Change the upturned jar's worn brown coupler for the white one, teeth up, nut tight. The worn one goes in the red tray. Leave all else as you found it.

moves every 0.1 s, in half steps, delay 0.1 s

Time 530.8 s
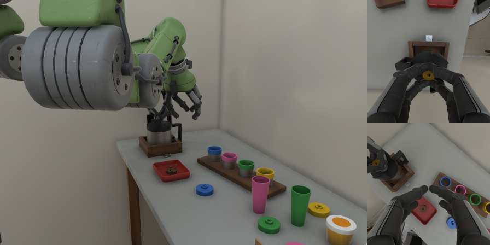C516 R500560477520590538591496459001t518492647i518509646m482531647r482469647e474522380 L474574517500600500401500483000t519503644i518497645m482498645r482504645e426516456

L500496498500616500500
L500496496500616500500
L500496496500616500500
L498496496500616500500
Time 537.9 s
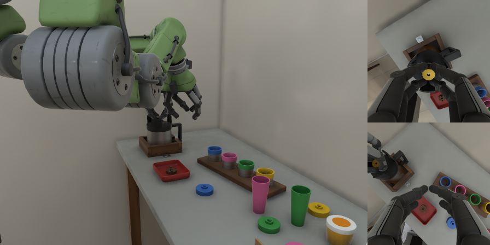C516 R500560477520590538591496459001t518492647i518509646m482531647r482469647e474522380 L475573517500600500599500488002t518509647i518491647m482490647r482509647e426505457

L498498496500526500500t501500500i500501500m500505500r500497500
L498500498500546500500t500496498i500506497m500505498r500494497
L500500498500568500500t500490495i500516492m500513493r500485492
L500498498500590500500t499484492i500523487m500520488r500477487
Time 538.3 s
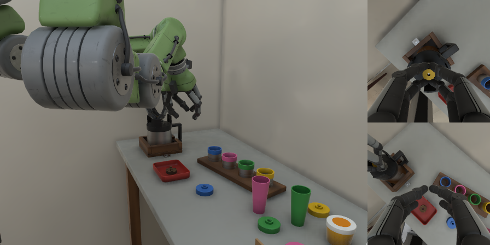C516 R500560477520590538591496459001t518492647i518509646m482531647r482469647e474522380 L474574517500600500590500457000t519506646i518493646m482494646r482506646e426506457

L500498498500606500500t500484492i500524487m500522488r500476487
L500498498500614500500
L498496496500616500500
L500498496500616498500
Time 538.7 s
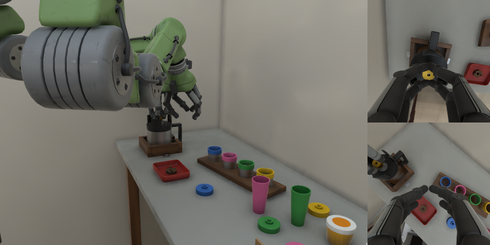C516 R500560477520590538591496459001t518492647i518509646m482531647r482469647e474522380 L474574517500600500530500405000t519503645i518496645m482497644r482503645e426509457

L500498496500616498500
L500498496500616500500
L500498496500616500500
L500498498500616500500
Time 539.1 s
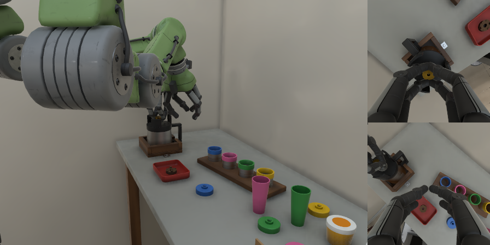C516 R500560477520590538591496459001t518492647i518509646m482531647r482469647e474522380 L474574517500600500448500415000t519503645i518496645m482497644r482503645e426513457

L500498498502616500500
L500498496502616500500r500478487
L500498496500616500500
L500498496500616500500
